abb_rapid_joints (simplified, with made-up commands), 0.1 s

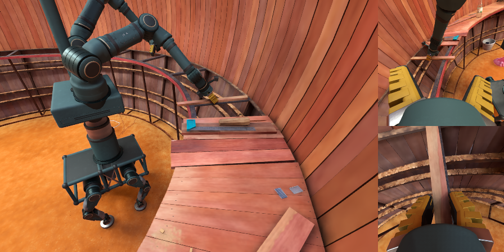R joints -28 77 -61 95 130 22 88, 688 -285 6, 60 -20 -77, -32 -95 0, 28. L joints 10 31 -2 109 59 66 17, 528 102 239, 6 -94 -32, -91 9 -41, 87. Torso joints 152. Camera 58 -1041 479, 42 70 -57, 86 -51 0
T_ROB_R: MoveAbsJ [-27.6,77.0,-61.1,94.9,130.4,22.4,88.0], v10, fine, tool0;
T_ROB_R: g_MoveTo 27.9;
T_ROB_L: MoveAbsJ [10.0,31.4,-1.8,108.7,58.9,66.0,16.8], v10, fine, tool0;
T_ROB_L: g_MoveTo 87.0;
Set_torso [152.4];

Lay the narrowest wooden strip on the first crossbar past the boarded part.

T_ROB_R: MoveAbsJ [-27.6,76.9,-61.1,94.9,130.4,22.4,88.0], v10, fine, tool0;
T_ROB_R: g_MoveTo 54.8;
